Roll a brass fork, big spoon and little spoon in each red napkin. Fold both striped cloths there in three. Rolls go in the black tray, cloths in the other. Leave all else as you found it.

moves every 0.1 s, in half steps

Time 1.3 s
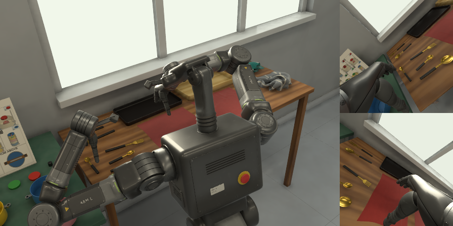C534 R481685541500600500456500590096t515488623i521606624m504606625r487607622l472604602e561644558 L416694483500600500544500410096t515512623i521394624m504394625r487393622l472396602e395697411

R503498500 L503498500
R510496502500502500500
R522492510503508500500
R539486516503514500500e533480495
R553480525503518500500e549468488
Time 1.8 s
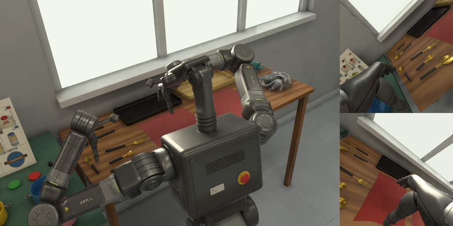C534 R486683543500600501462499592096t515488623i521606624m504606625r487607622l472604602e564643557 L415694483501600500544500410096t515512623i521394624m504394625r487393622l472396602e395696411

R565474530506522500500e560466486
R573474536506526500500e563466481
R579474539506530500500e568466477
R579472539506530500500e567462469 L501496499
R577472538506528497500e564470472
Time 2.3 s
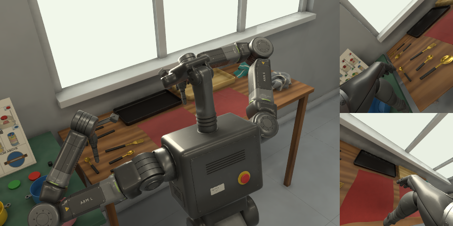C534 R504677553501600506484494599096t515488623i521606624m504606625r487607622l472604602e581634552 L416694483500600500544500410096t515512623i521394624m504394625r487393622l472396602e395697411

R579470539506528497500e559482476
R577472538507528499500e555496483
R579472539507530499500e556490476
R579472539506530500500e555488472
R579470539506530500500e554494473
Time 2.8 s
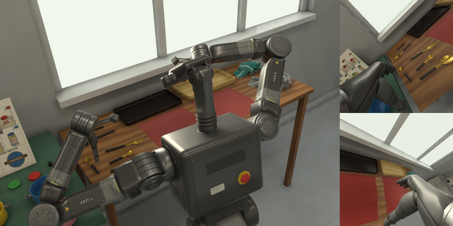C534 R523670563503599510509490599096t515488623i521606624m504606625r487607622l472604602e596631546 L415694483501600500544500410096t515512623i521394624m504394625r487393622l472396602e396697411

R577474538506528500500e546506482
R579474539506528497500
R579472539506530497500
R577472538507530499500
R577472538507530499500
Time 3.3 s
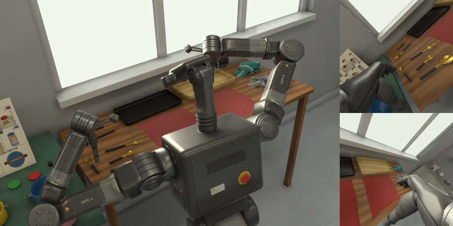C534 R542664573507599514534485593096t515488623i521606624m504606625r487607622l472604602e608633543 L416694483500600500544500410096t515512623i521394624m504394625r487393622l472396602e396697411

R576474539507528499500e537504478
R575474538506528500500e534494469
R569474535506526500500e528490469
R557478527504520499500e520490477
R543484521504516499500e515492484
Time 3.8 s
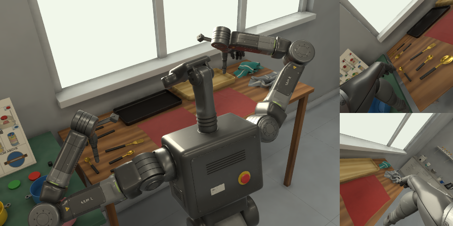C534 R559658582510598516552481583096t515488623i521606624m504606625r487607622l472604602e616633537 L416694483500600500544500410096t515512623i521394624m504394625r487393622l472396602e395697411

R528490513e508496490
R512496505501504499500
hold
hold
hold
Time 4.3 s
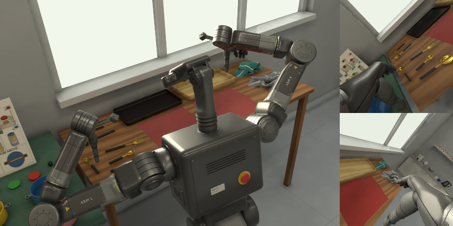C534 R561658583511598517555480581096t515488623i521606624m504606625r487607622l472604602e617632535 L416694483500600500544500410096t515512623i521394624m504394625r487393622l472396602e396697411

R501498499
hold
R503496500
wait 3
B499499502
B492492511
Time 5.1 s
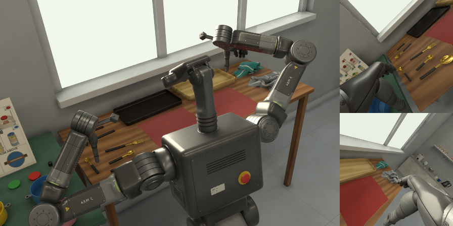C534 R561657583511598517555480581096t515488623i521606624m504606625r487607622l472604602e617632535 L416694483500600500544500410096t515512623i521394624m504394625r487393622l472396602e396697410

R503498497 B481481526
B470471540
B467468544
B471472538
B481481525
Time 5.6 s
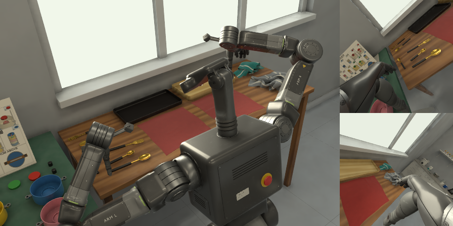C534 R563657579508598518544480587096t515488623i521606624m504606625r487607622l472604602e623633540 L431693462499600500555501416096t515512623i521394624m504394625r487393622l472396602e418697389

hold
hold
hold
hold
hold
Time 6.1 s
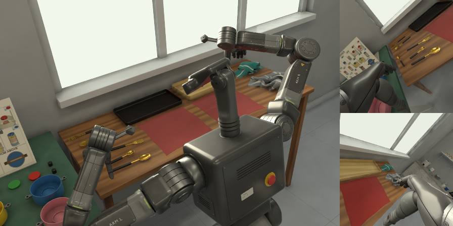C534 R560657580509598518542480588096t515488623i521606624m504606625r487607622l472604602e623632541 L430694461501600500556499417096t515512623i521394624m504394625r487393622l472396602e421697386

hold
hold
hold
hold
hold
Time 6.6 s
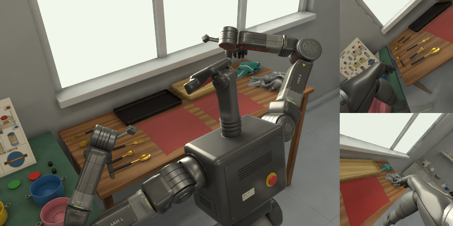C534 R561657580509598518543480588096t515488623i521606624m504606625r487607622l472604602e623632541 L431694461500600500556500417096t515512623i521394624m504394625r487393622l472396602e421697386

hold
L501498501
L497498506503500497500
L491498517505498493500e497510511
L484498528508498488500e496516520
L478498539511498485500e494520527
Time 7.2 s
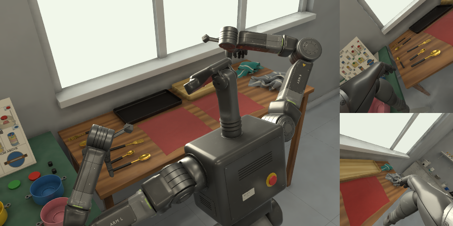C534 R561657580509598518542480588096t515488623i521606624m504606625r487607622l472604602e623632541 L430694464505600503557500418096t515512623i521394624m504394625r487393622l472396602e421698388

L474502548511498482500e493524531
L469504558512498481500e492528542
L465506569514498479500e492526551
L465510583514498479500e491528559
L464518594512498478500
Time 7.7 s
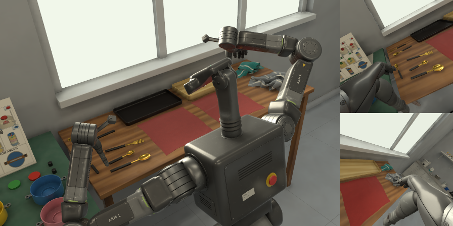C534 R561657580509598518542480588096t515488623i521606624m504606625r487607622l472604602e623632541 L422696480522597513558498418096t515512623i521394624m504394625r487393622l472396602e419704399

L466520603509498481500
L470526613507498483500e490510582
L475528622505500488500e490500584
L481530625500500492500e493494587
L486532628e495486593
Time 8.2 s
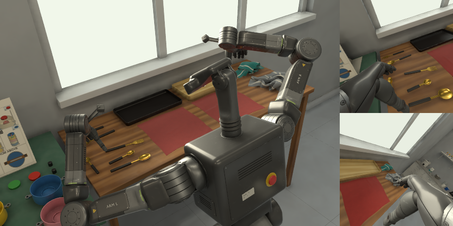C534 R561657580509598518542480588096t515488623i521606624m504606625r487607622l472604602e623632541 L415702506535592517557493418096t515512623i521394624m504394625r487393622l472396602e417706420

L492532626497500503500e500478592
L495532620495500510500e503472589
L496528612492498515500e506464587
L493524603493498519500e509458581
L491516592493498522500e510454574
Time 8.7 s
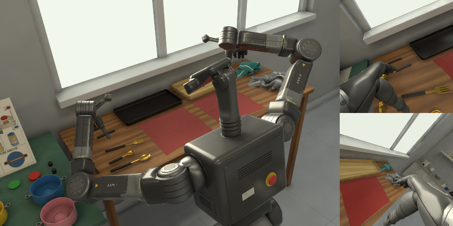C534 R561657580509598518543480588096t515488623i521606624m504606625r487607622l472604602e623632540 L413710536530595511558492419096t515512623i521394624m504394625r487393622l472396602e417698442

L488508579493498525500e512454567
L485502567493498528500e514454560
L482496557496498528500e514456552
L481492544496498525500e513460542
L481490533498498521500e512468535
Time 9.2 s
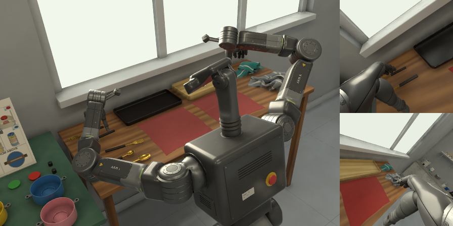C534 R561657580509598518543480588096t515488623i521606624m504606625r487607622l472604602e623632540 L408712555507600505560500420096t515512623i521394624m504394625r487393622l472396602e420687457

L485488525498498518500e512474525
L488488516499498514500e509482519
L494494508e505490512
hold
hold
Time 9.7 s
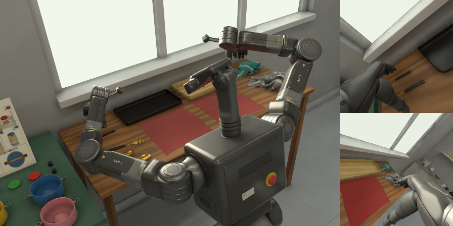C534 R561657580509598518543480588096t515488623i521606624m504606625r487607622l472604602e623633540 L405710559497600504560505420096t515512623i521394624m504394625r487393622l472396602e422682461

hold
hold
hold
L500496494
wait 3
Lt500499500i500501500r500501500l500501500
L500502497t500492502i500504501m500502500r500504500l500502501
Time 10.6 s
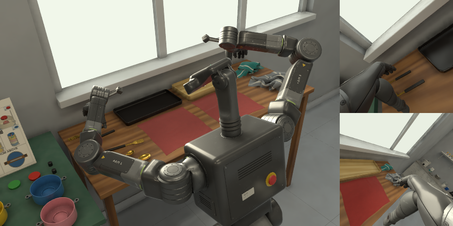C534 R561657580509598518543480588096t515488623i521606624m504606625r487607622l472604602e623633540 L405710559497600504560505420096t515512623i521395624m504394625r487393622l472396602e422683460

L500506497t500499501i500501501r500502500l500501501
L499510499t500490502i500506501m500502500r500505500l500503502
L500510500499502501500t500480503i500512503m500505501r500504500
L500510500t500496500i500503500m500505500r500504500l500502501
L501512499499500499500i500496498r500504500l500504502
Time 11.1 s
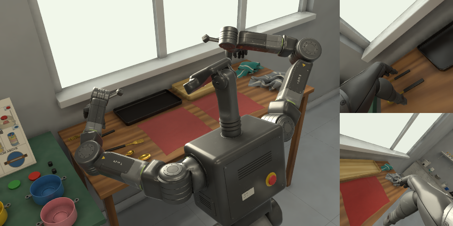C534 R561657580509598518543480588096t515488623i521606624m504606625r487607622l472604602e623633540 L405713559497600503560504420078t515496627i521408628m504398626r488399622l472400604e422684460

L499512499499500499500t500508497i500495497m500504499r500505500l500504502
L499512499t500500499i500501498m500505500r500505500l500504502
L500512500t500496500i500504498m500505500r500505500l500504502
L501514499t500495500i500501499m500505500r500505500l500504502
L501512499499502499500t500495500i500504500m500505500r500505500l500504502
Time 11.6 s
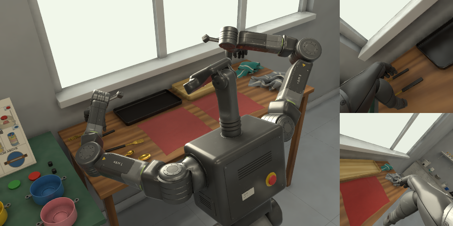C534 R561657580509598518542480588096t515488623i521606624m504606625r487607622l472604602e623633540 L404717559498600502560503420077t515499624i521408625m504406625r488407622l472407608e422685460

L500512497t500495500i500505500m500505500r500505500l501504501
L499512499t500495500m500505500r500505500l501505501
L499512499t500495500i500504500m500505500r500505500l500504500
L500512500499500499500t500496500i500505500m500505500r500505500l500506500
L501512499t500496500i500505500m500505500r500505500
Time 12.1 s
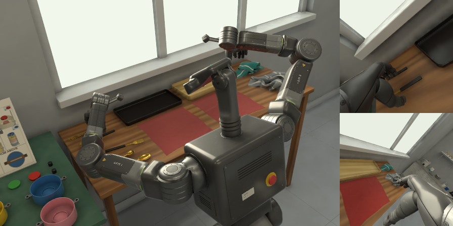C534 R561657580509598518543480588096t515488623i521606624m504606625r487607622l472604602e623633540 L404720559499600501559502419062t515492624i521415625m504414625r488415622l473415609e423687461

L501512499t500496500i500505500m500505500r500505500l500505500
L499512499t500496500i500505500m500505500r500505500l500504500
L499512499t500494500i500505500m500505500r500505500l500505500
L499512499499502499500t500496500i500505500m500505500r500505500l500504500
L500512500t500496500i500505500m500505500r500505500l500505500
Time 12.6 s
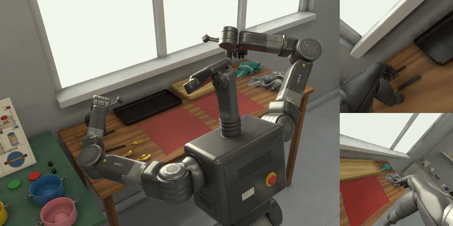C534 R561657580509598518543480588096t515488623i521606624m504606625r487607622l472604602e623633540 L404724559499600501559501419049t515486624i521422625m504421625r488422622l473422609e423689461

L500512500t500496500i500505500m500505500r500505500l500504500
L501510499t500496500i500505500m500505500r500505500l500504500
L500508497t500496500i500505500m500505500
L500504497t500496500
Lm500501500
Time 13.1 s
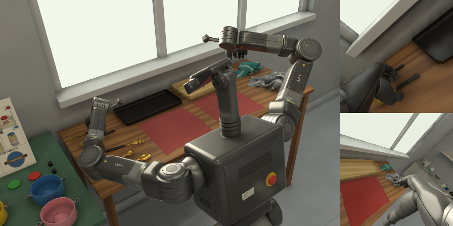C534 R561657580509598518543480588096t515488623i521606624m504606625r487607622l472604602e623633540 L404727560500600500558500419036t515480624i521429625m504429625r488429622l472427609e423690461

Lt501487497i500507498m500503499
Lt500498500i501500500m500501500
Li500498500
Li500496501
L500500497
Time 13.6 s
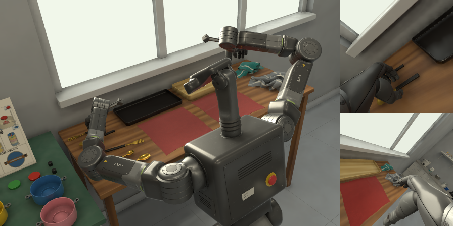C534 R561657580509598518543480588096t515488623i521606624m504606625r487607622l472604602e623633540 L404727560500600500558500419030t515476624i521430625m504430625r488429622l472427609e423690461

L500502497
L500504497
L501504499
L501504499
L501504499
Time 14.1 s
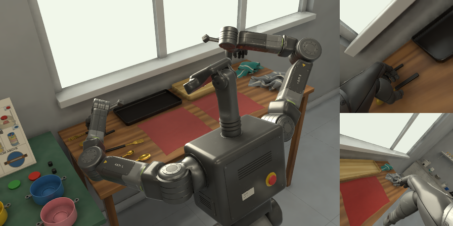C534 R561657580509598518543480588096t515488623i521606624m504606625r487607622l472604602e623633540 L404728559500600500558500419031t515476624i521430625m504430625r488429622l472427609e423691461

L499504499
L499504499
L500504497
L501504499
L500504497
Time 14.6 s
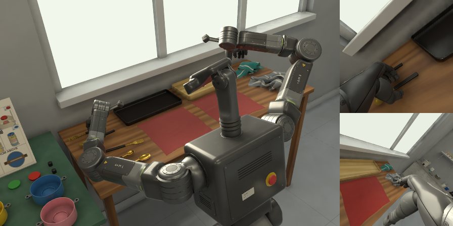C534 R561657580509598518543480588096t515488623i521606624m504606625r487607622l472604602e623633540 L404730560500600500558500419031t515476624i521430625m504430625r488429622l472427609e423691461

L500504497
L500504497
L501504499
L501504499
L500504497
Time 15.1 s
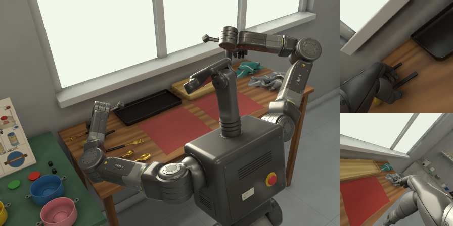C534 R561657580509598518543480588096t515488623i521606624m504606625r487607622l472604602e623633540 L404731560500600500558500419031t515476624i521430625m504430625r488429622l472427609e423692461

L500502497
L500502497
L500504497
L499504499
L500498497
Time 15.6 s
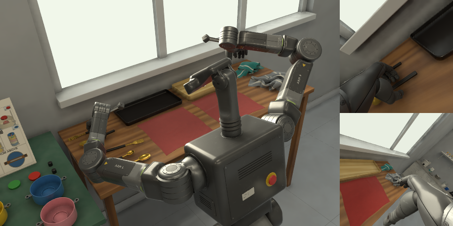C534 R562657580509598518543480588096t515488623i521606624m504606625r487607622l472604602e623633540 L404732559500600501558501419031t515476624i521430625m504430625r488429622l472427609e424693460

hold
hold
hold
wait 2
Lt500497500i500503500m500503500r500503500l500503500
Lt500495500i500505500m500505500r500505500l500505500
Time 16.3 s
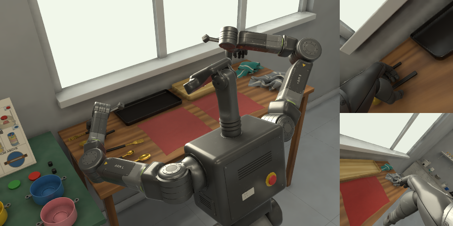C534 R561657580509598518543480588096t515488623i521606624m504606625r487607622l472604602e623633540 L404732559500600500558500419030t515476624i521431625m504431625r488430622l472428609e423693460

Li500505500r500505500l500505500
L500498500t500495500i500505500m500505500r500505500l500505500
Lt500495500i500505500m500505500r500505500l500505500
Li500505500m500505500r500505500l500505500
Lt500495500i500505500m500505500r500505500l500505500
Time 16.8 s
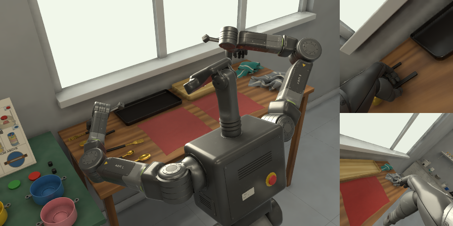C534 R561657580509598518543480588096t515488623i521606624m504606625r487607622l472604602e623633540 L404732560500600500558500419017t515470625i521438626m504438625r488437622l472436609e424693461

Lt500495500i500505500m500505500r500505500l500505500
Lt500495500i500506500m500505500r500505500l500505500
Lt500499500i500506500m500503500r500505500l500505500
Lt500495498i500502499m500501499r500506500l500505500
Lt500489497i500504498m500502499r500504500
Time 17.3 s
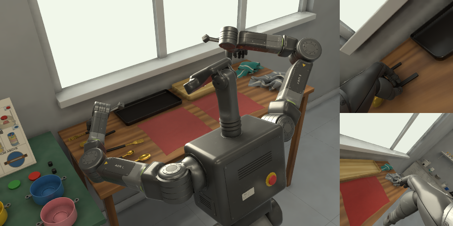C534 R561657580509598518543480588096t515488623i521606624m504606625r487607622l472604602e623633540 L404732560500600500558500419009t515468625i521444626m504443626r488445622l472443609e424693461

Lt501483494i500506497m500503498r500502499
Lt501483494r500502499
Lt501483495i499509497m500504498l501502500
L500500497t501485495
hold
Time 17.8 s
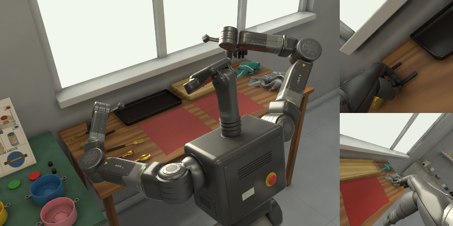C534 R561657580509598518543480588096t515488623i521606624m504606625r487607622l472604602e623633540 L404732560500600500558501419007t516465624i521443626m504443625r487446622l473447609e424693461

hold
L500486497
L500472497
L499450499500500500500
L501438499
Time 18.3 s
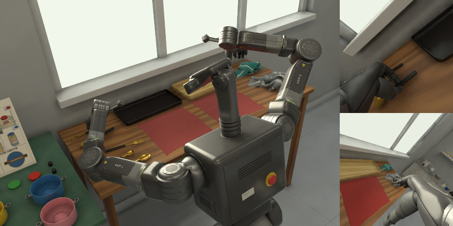C534 R561657580509598518543480588096t515488623i521606624m504606625r487607622l472604602e623633540 L404728559500600500558500419007t516465624i521443626m504443625r487448621l473448609e423691461

L516430499
L531434499
L554452500
L569476499t500486495i500510496r500501499
L579490501e507496510
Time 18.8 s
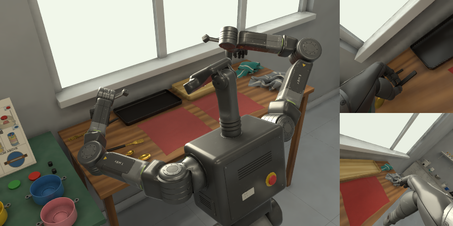C534 R561657580509598518543480588096t515488623i521606624m504606625r487607622l472604602e623633540 L413715560500600500558500419007t516465624i521443626m504443625r487448621l473448609e424686463

L581494500
L584494500499502499500
L584496500
L581496500
L581496500
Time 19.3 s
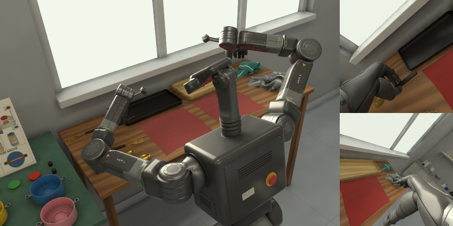C534 R561657580509598518543480588096t515488623i521606624m504606625r487607622l472604602e623632540 L434714560500600500558500418007t516465624i521443626m504443625r487448621l473448609e426686466

L581496500
L579494501e520496528
L579496498e520494528
L579494498500502500500
L581494500
